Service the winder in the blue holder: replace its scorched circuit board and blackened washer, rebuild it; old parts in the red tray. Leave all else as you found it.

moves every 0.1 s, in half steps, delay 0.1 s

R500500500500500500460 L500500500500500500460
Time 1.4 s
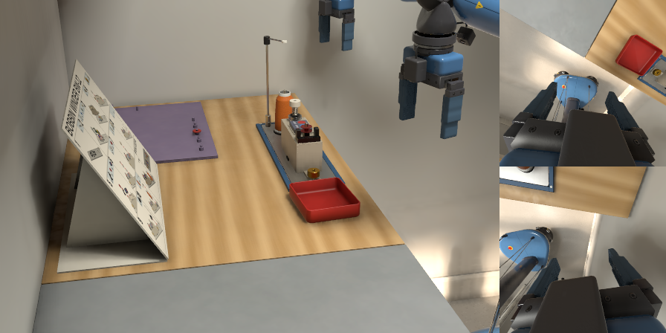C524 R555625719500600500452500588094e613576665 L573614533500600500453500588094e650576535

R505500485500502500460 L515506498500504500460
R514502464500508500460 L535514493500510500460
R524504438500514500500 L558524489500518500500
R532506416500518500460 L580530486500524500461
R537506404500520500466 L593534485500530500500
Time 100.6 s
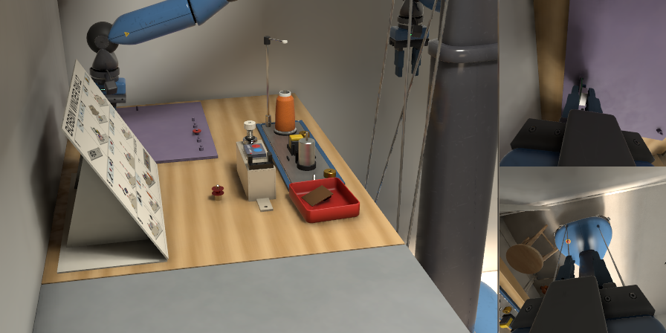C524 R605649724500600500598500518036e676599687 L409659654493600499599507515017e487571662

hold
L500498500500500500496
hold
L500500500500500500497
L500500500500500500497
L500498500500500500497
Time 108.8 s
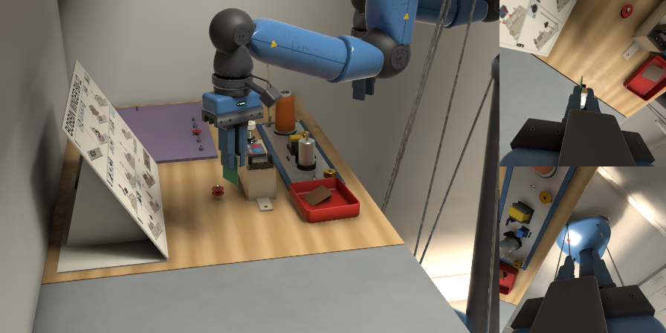C524 R564639650500600500557500582036e640589674 L491630537497600497582504557012e560591572

L533498604502514499500
L533498604503514498500
L531498605504514500500
L531498605503514501500
L531498605502512499500
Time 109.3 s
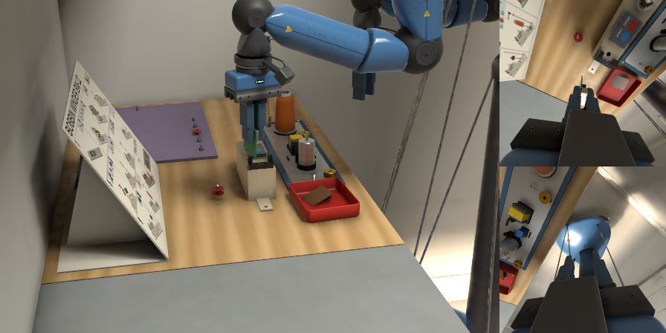C524 R564639650500600500557500582036e640589674 L499629566497600498589503546012e576590577

L531500605502512499500
L531500605503514498500
L531498605504514500500
L531500605504514500500
L533506604503514498500
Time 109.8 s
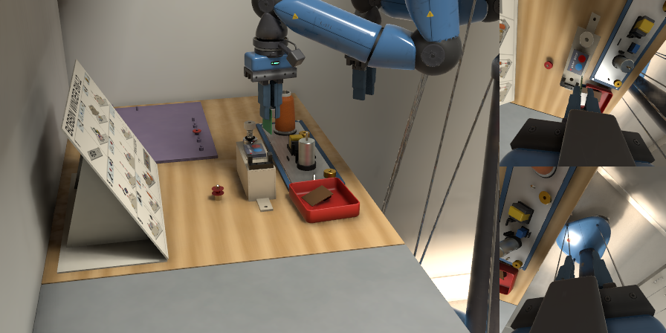C524 R564639650500600500557500582036e640589674 L508629594497600499594503535012e583589571

L535518600503514498500
L542538589503514498500
L546556575501514497500
L544564560501512497500
L536566546502510496500
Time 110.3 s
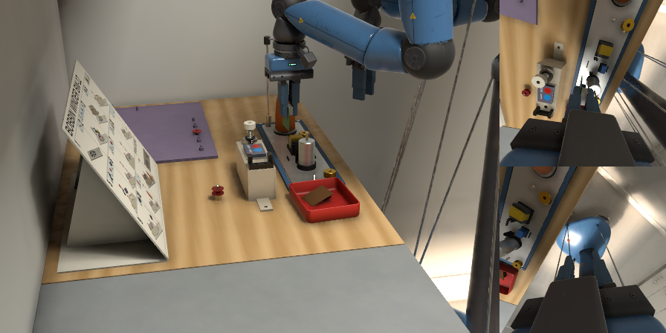C524 R564639651500600500557500582036e640589674 L519638618499600499598501522012e579590565

L523558528503506498500
L511546515
L503526505500502500500
hold
L500500500500500500500
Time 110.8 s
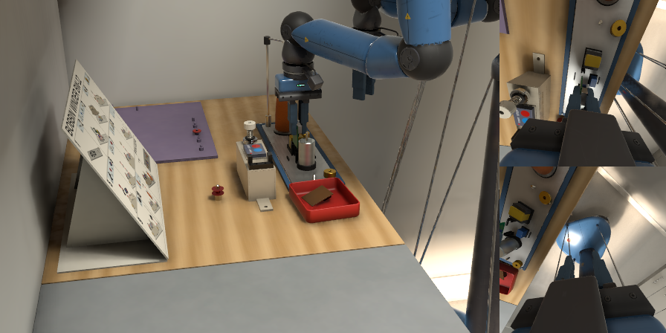C524 R564639650500600500557500582036e640589674 L524650623500600500598500517012e577590564

hold
hold
L500500504
L501500509500502500500
L502500508
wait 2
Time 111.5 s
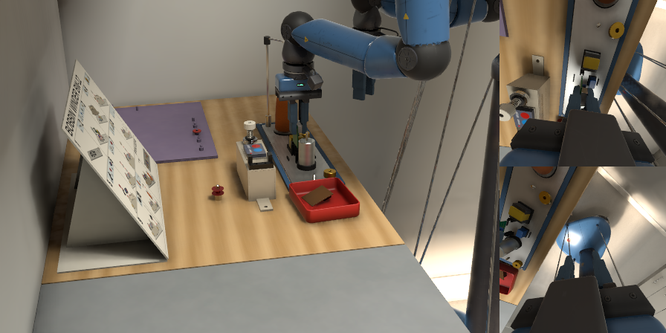C524 R564639650500600500557500582036e640589674 L524650625500600500599500517012e577590564

hold
hold
L499506498
L499510498
L499510498
L500508500
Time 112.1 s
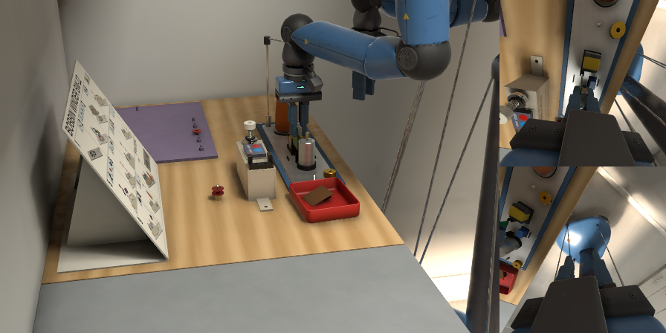C524 R564639650500600500557500582036e640589674 L524651624500600500599500517012e577590564

L500508500
L500508500
hold
hold
hold
L500508500
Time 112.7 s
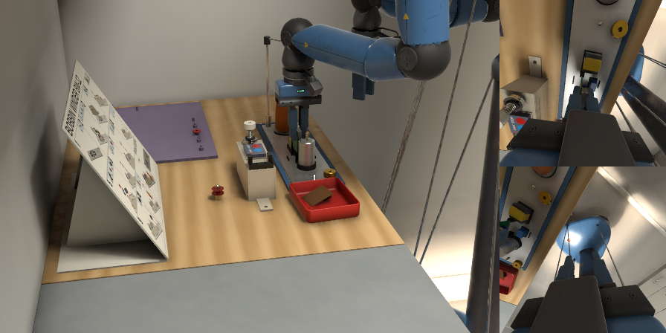C524 R564639650500600500557500582036e640589674 L524653624500600500599500517012e577590564

L500516500
L500520500
L500518500
L500514500
L500510500
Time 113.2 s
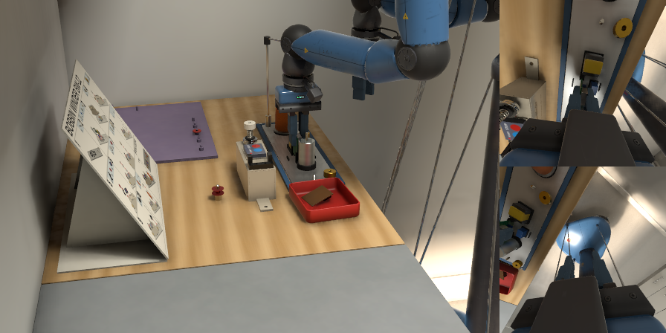C524 R564639650500600500557500582036e640589674 L524657624500600500599500517012e576590565

L500508500
L502506499
hold
hold
L502502499499500498490
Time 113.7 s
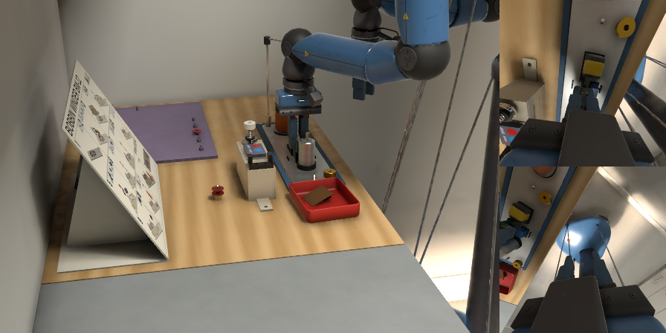C524 R564639650500600500557500582036e640589674 L524659624499600500599500517012e576590565

L502500499499500498518
hold
hold
hold
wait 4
L500478500
